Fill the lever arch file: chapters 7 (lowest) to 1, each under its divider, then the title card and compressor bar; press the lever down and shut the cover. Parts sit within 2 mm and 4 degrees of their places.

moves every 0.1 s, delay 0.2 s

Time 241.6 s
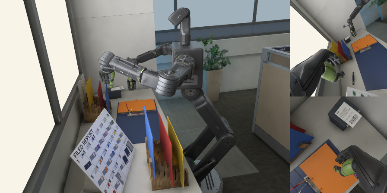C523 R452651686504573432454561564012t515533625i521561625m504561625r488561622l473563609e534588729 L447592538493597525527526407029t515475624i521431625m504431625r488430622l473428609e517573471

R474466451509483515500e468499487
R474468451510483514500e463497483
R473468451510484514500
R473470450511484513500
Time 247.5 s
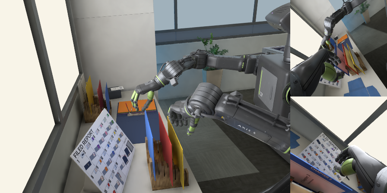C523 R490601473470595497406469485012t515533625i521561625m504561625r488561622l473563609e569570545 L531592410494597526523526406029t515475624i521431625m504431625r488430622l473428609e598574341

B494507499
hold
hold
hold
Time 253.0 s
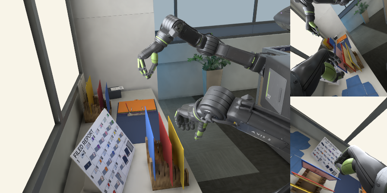C523 R499563474496600492401495488000t514545621i522550625m504548624r487551622l473553609e574549532 L533592408494597525523526406029t515475624i521431625m504431625r488430622l473428609e601574337

R501508501500500501500t501499499i500501500m500504501r500504500l499504500
R499519501499500503500t500491501i501510501m499510501r500508500l500505500
R496533500498499505500t499488502i502512501m500510501r500508500l500506500
R494546498497499508500t500490503i500510501m500509501r500506500l500507500
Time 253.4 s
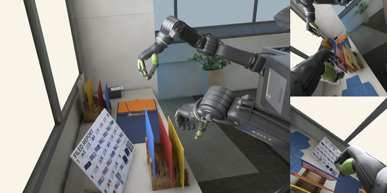C523 R499567474494599491401493488000t514541621i522552626m504552625r487555622l472556609e573552534 L534592407494597525523526406029t515475624i521431625m504431625r488430622l473428609e601574337

R493556496498500510500t500495502i499505500
R494557495499500511500e497532513
R496551494502501511500i499499500e498527507
R497540496504502510500t501501501e498520501
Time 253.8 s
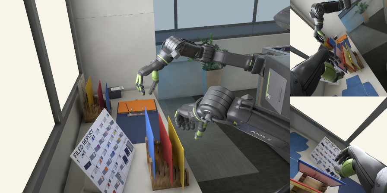C523 R495587473482598489403481488015t514531624i522562626m504560626r487560622l473562609e572566541 L533592408494597525523526406029t515475624i521431625m504431625r488430622l473428609e601574337

R499526497504502507500t500501500
R500515499503501504500i500499499
R501504501502501502500t500501500
R501500502
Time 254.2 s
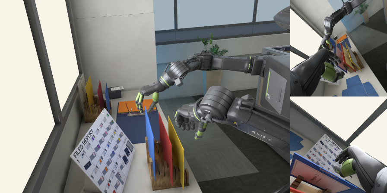C523 R493603471470595495405470489013t515532624i521561626m504561626r487561622l472563609e571572541 L533592407494597525523526406029t515475624i521431625m504431625r488430622l473428609e601574337

hold
hold
hold
Re499505498
Re498515497
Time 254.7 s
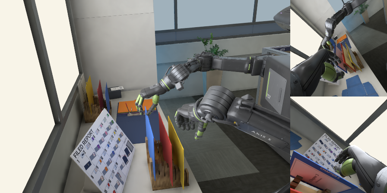C523 R492603471469595496406469489012t515533624i521560625m504561626r487561622l472563609e571572541 L533592407494597525523526406029t515475624i521431625m504431625r488430622l473428609e601574337

Re498522497
Re499525495
Re499527493
Re500523493
